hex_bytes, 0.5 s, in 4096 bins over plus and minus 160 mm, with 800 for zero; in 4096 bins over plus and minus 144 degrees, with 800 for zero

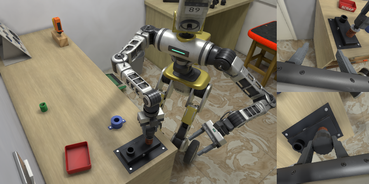R 66 837 664, 0 100 0, 95 0 32, 46. L 265 836 580, -78 58 -24, -29 0 96, 72. Base. Camera 961, 1 67 74, 100 -1 0

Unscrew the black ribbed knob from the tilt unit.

8008008008008007FB758800800800800800800587800800800
